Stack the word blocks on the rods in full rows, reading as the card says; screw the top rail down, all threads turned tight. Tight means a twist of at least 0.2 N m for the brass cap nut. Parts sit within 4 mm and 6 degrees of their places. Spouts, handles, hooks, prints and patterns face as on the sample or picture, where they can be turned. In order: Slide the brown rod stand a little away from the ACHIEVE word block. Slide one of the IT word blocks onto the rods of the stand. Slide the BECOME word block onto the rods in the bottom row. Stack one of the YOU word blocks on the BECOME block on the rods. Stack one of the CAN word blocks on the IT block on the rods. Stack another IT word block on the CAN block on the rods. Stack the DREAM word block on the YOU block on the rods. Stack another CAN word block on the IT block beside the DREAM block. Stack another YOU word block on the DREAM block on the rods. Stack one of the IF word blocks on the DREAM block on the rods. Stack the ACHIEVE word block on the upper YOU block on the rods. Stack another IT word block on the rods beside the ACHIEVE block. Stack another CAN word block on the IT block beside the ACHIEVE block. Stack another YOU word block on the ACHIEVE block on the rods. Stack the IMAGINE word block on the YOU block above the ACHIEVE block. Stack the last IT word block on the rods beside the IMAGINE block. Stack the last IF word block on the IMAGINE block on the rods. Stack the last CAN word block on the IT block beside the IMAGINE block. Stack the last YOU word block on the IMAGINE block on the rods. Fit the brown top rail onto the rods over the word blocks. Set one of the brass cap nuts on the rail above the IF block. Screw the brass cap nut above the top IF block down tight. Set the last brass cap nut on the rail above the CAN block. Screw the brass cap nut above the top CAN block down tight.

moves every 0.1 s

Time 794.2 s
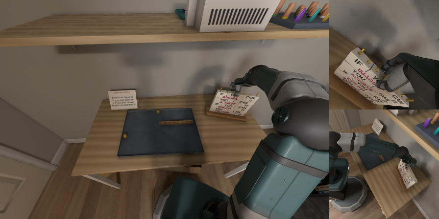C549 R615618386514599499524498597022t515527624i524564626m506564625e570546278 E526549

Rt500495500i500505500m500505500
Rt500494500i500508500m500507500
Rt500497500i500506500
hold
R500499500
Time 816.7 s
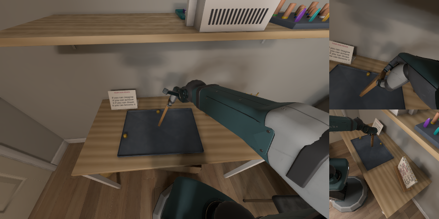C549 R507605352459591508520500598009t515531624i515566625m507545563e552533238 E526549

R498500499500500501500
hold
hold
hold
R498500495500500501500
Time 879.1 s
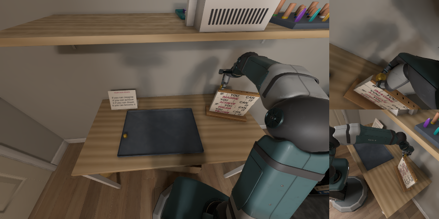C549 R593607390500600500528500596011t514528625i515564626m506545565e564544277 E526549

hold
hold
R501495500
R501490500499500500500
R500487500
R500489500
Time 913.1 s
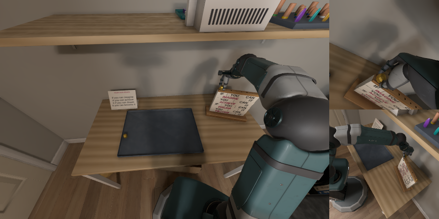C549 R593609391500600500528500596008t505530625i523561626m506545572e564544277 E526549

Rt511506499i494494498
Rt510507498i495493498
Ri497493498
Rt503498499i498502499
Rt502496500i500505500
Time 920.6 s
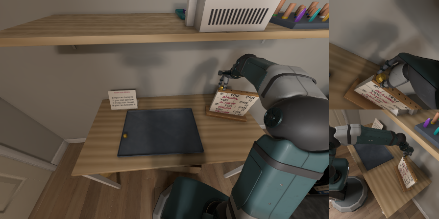C549 R593609390500600500528500596004t502533625i527559626m506545572e564544277 E526549

Rt510504499i494496498
Rt510505499i493496498
Rt510506499i493495498
Rt510507498
Ri496493498
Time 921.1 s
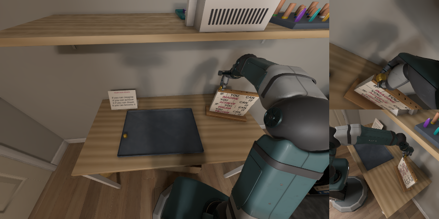C549 R593609391500600500528500596011t511529625i518564626m506545572e564544277 E526549

Rt504499500i497501500
Rt502497500i498503500
Rt501496500i500504500
Rt498497500i504503500
Rt491500500i509500500
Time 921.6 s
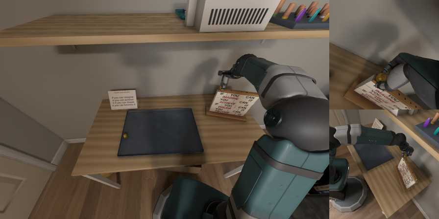C549 R593609390500600500528500596016t514525625i516567626m506545572e564544277 E526549

Rt486504500i513496500
Rt486507499i513493499
Rt493508499i507493499
Rt501509499i500492499
Rt506509500i495491499
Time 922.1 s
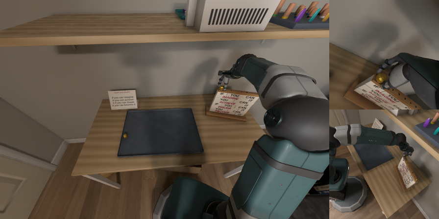C549 R593609390500600500528500596005t499533625i531559626m506545572e564544277 E526549

Rt507508500i495492499
Rt507505500i496495499
Ri496495498
Rt508504500i495496498
Rt509503499i494496498
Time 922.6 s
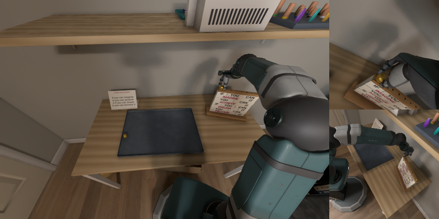C549 R593609391500600500528500596005t502533625i526560626m506545572e564544277 E526549

Rt511504499i493496498
Rt511504499i493495498
Rt511506498i494494497
Rt509507498i495493498
hold
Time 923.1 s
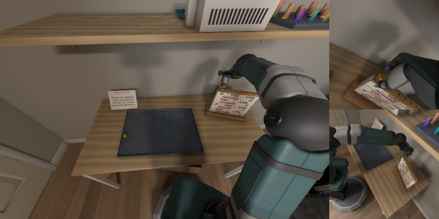C549 R593609390500600500528500596011t513528625i516564626m506545572e564544277 E526549

Rt503498500i499502500
Rt501495500i500505500
Rt500496500i502504500
Rt494498500i507502500
Rt488503500i512497500
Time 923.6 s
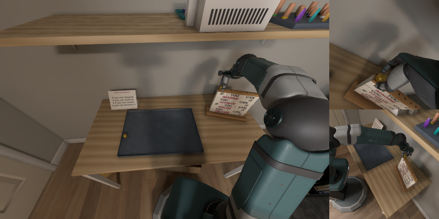C549 R593609390500600500528500596017t511524625i520568626m506545572e564544277 E526549

Rt485507500i513494500
Rt489508499i509492499
Rt497509499i502492499
Rt504509499i497491498
Rt508509500i495491499
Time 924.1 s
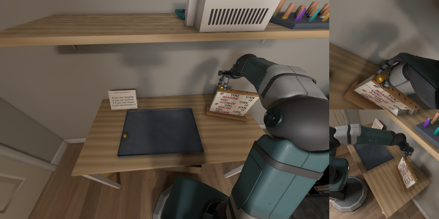C549 R593609390500600500528500596002t500534625i529558626m506545572e564544277 E526549

Rt508505500i496494499
Ri496495498
Rt508504500i495496498
Rt509503500i494496498
Rt511503499i494496498
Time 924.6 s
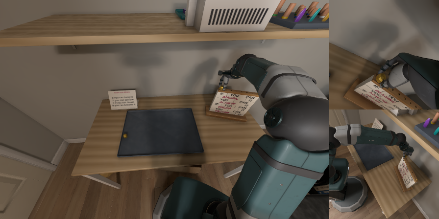C549 R593609391500600500528500596006t503532625i525561626m506545572e564544277 E526549

Rt511504499i494495498
Rt511506498i494494497
Rt510507498i495493498
Ri496493498
Rt504499500i497501500
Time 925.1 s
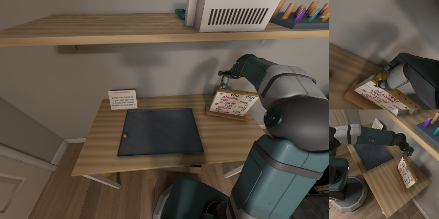C549 R593609390500600500528500596011t513528625i516564626m506545572e564544277 E526549

Rt502496500i499504500
Rt501496500i500504500
Rt496497500i504503500
Rt490501500i510499500
Rt486505500i514495500
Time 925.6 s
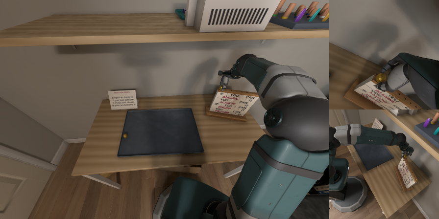C549 R593609390500600500528500596016t508525625i522567626m506545572e564544277 E526549

Rt487508500i512493500
Rt494508499i506492499
Rt502509499i499492498
Rt507510499i495491498
Rt508505500i495494499
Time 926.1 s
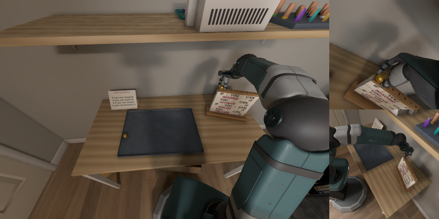C549 R593609390500600500528500596002t501535625i529558626m506545572e564544277 E526549

R500500500
Rt508504500i496495498
Rt508504500i495496498
Rt510503499i494496498
Rt511504499i493496498
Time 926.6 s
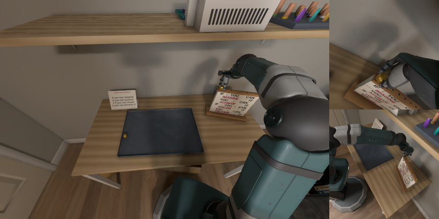C549 R593609391500600500528500596007t504531625i524561626m506545572e564544277 E526549

Rt511505499i493495498
Rt511506498i494494498
Rt509507498i496493498
Rt505500500i497500500
Rt503497500i499503500
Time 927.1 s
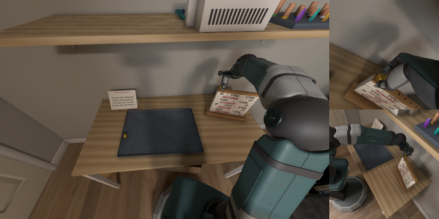C549 R593609391500600500528500596013t514527625i515565626m506545572e564544277 E526549

Rt501496500i499505500
Rt498497499i502503499
Rt492499500i508501500
Rt487504500i513496500
Rt486507500i514493500
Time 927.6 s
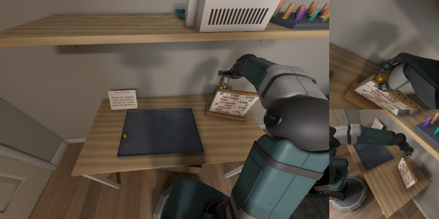C549 R593609390500600500528500596015t504526625i526566626m506545572e564544277 E526549

Rt491508500i508492500
Rt499509500i501492499
Rt505509499i495491498
Rt507509499i494491498
Rt508505500i496495499
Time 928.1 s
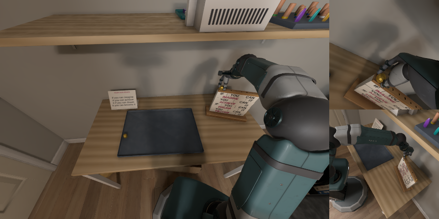C549 R593609390500600500528500596002t501534625i528558626m506545572e564544277 E526549

Ri496495499
Rt508504500i495496498
Rt509504499i494496498
Rt510504498i494496497
Rt511505498i494495497
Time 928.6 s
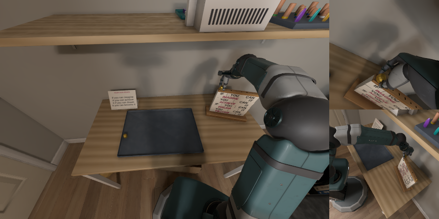C549 R592609391500600500528500596008t506530625i522562626m506545572e564544277 E526549

Rt511506498i495494498
Rt510507498i495493498
Rt508508498
Rt503499500i497501500
Rt501496500i499504500
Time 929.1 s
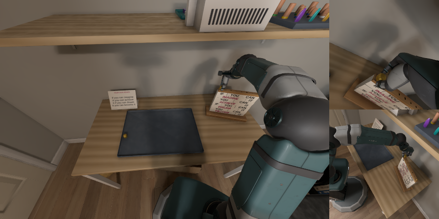C549 R593609390500600500528500596013t514527625i515565626m506545572e564544277 E526549

Rt500496500i501504500
Rt495498500i506502500
Rt489502500i511499500
Rt485506500i514494500
Rt489508500i511493500
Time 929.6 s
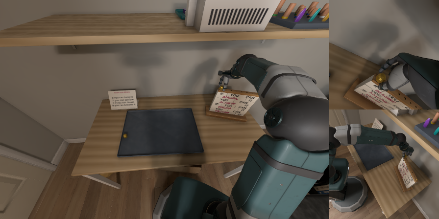C549 R593609390500600500528500596014t504526625i526566626m506545572e564544277 E526549

Rt496508499i504492499
Rt503509499i497492498
Rt507509499i495491498
Rt507505500i495494499
Rt507504500i496495499
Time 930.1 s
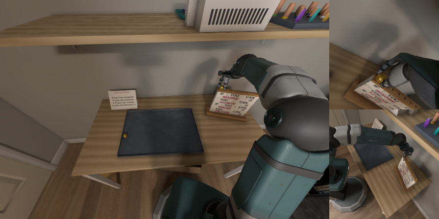C549 R593609390500600500528500596003t501534625i528558626m506545572e564544277 E526549

Rt508504500i496495498
Rt508504500i495496498
Rt510504499i494496498
Rt511504499i493496498
Rt512505498i494495498
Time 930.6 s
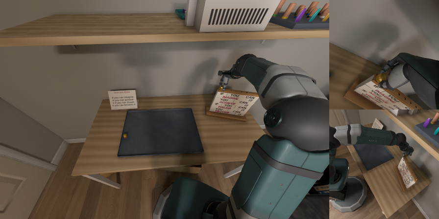C549 R593609391500600500528500596008t505530625i522562626m506545572e564544277 E526549

Rt511506498i495494498
Ri496493498
Rt504500500i497501500
Rt502497500i498503500
Rt502496500i500504500
